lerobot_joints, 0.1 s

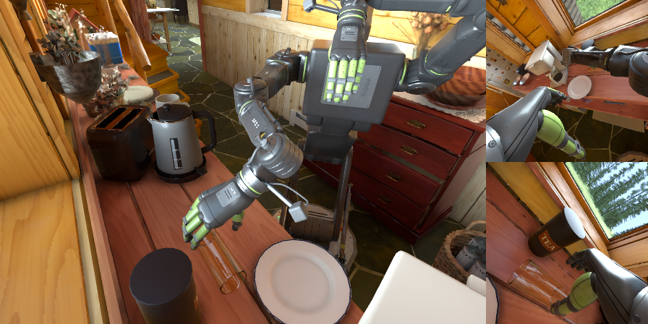R joints 88 14 -84 42 40 -91 66, 687 -268 115, -12 -25 -96, 72 -69 10, 84, tips 15 -2 125, 21 96 125, 4 96 126, -12 97 122, -28 97 106. L joints 134 7 -85 102 98 -94 95, 354 -71 335, 0 0 -100, -100 0 0, 96, tips 15 12 123, 21 -106 124, 4 -106 125, -13 -107 122, -28 -104 102. Torso joints 417. Camera 1011 -121 559, -78 -21 -59, -26 96 0
{"right_j1.pos": 88.4, "right_j2.pos": 13.6, "right_j3.pos": -84.4, "right_j4.pos": 41.5, "right_j5.pos": 40.1, "right_j6.pos": -90.9, "right_j7.pos": 66.1, "right_grip.pos": 87, "right_thumb_x.pos": 15.0, "right_thumb_y.pos": -2.2, "right_thumb_z.pos": 124.8, "right_index_x.pos": 21.0, "right_index_y.pos": 96.3, "right_index_z.pos": 125.5, "right_middle_x.pos": 4.0, "right_middle_y.pos": 96.5, "right_middle_z.pos": 125.5, "right_ring_x.pos": -12.4, "right_ring_y.pos": 96.9, "right_ring_z.pos": 121.7, "right_little_x.pos": -28.1, "right_little_y.pos": 96.9, "right_little_z.pos": 106.2, "left_j1.pos": 134.3, "left_j2.pos": 6.7, "left_j3.pos": -85.4, "left_j4.pos": 101.7, "left_j5.pos": 98.1, "left_j6.pos": -93.9, "left_j7.pos": 95.4, "left_grip.pos": 100, "left_thumb_x.pos": 15.0, "left_thumb_y.pos": 11.9, "left_thumb_z.pos": 123.1, "left_index_x.pos": 21.1, "left_index_y.pos": -105.6, "left_index_z.pos": 124.2, "left_middle_x.pos": 4.0, "left_middle_y.pos": -106.2, "left_middle_z.pos": 125.3, "left_ring_x.pos": -12.6, "left_ring_y.pos": -106.9, "left_ring_z.pos": 121.5, "left_little_x.pos": -28.2, "left_little_y.pos": -104.3, "left_little_z.pos": 102.2, "t1.pos": 417.3}

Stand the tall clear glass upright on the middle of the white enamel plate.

{"right_j1.pos": 86.9, "right_j2.pos": 10.1, "right_j3.pos": -84.1, "right_j4.pos": 34.9, "right_j5.pos": 39.8, "right_j6.pos": -87.0, "right_j7.pos": 64.2, "right_grip.pos": 87, "right_thumb_x.pos": 15.1, "right_thumb_y.pos": -2.4, "right_thumb_z.pos": 124.8, "right_index_x.pos": 21.0, "right_index_y.pos": 96.5, "right_index_z.pos": 125.5, "right_middle_x.pos": 4.0, "right_middle_y.pos": 95.8, "right_middle_z.pos": 125.1, "right_ring_x.pos": -12.5, "right_ring_y.pos": 96.4, "right_ring_z.pos": 121.7, "right_little_x.pos": -28.1, "right_little_y.pos": 97.0, "right_little_z.pos": 106.4, "left_j1.pos": 134.3, "left_j2.pos": 6.7, "left_j3.pos": -85.4, "left_j4.pos": 101.7, "left_j5.pos": 98.2, "left_j6.pos": -93.9, "left_j7.pos": 95.5, "left_grip.pos": 100, "left_thumb_x.pos": 15.0, "left_thumb_y.pos": 11.9, "left_thumb_z.pos": 123.1, "left_index_x.pos": 21.1, "left_index_y.pos": -105.6, "left_index_z.pos": 124.2, "left_middle_x.pos": 4.0, "left_middle_y.pos": -106.2, "left_middle_z.pos": 125.3, "left_ring_x.pos": -12.6, "left_ring_y.pos": -106.9, "left_ring_z.pos": 121.5, "left_little_x.pos": -28.2, "left_little_y.pos": -104.3, "left_little_z.pos": 102.2, "t1.pos": 417.3}
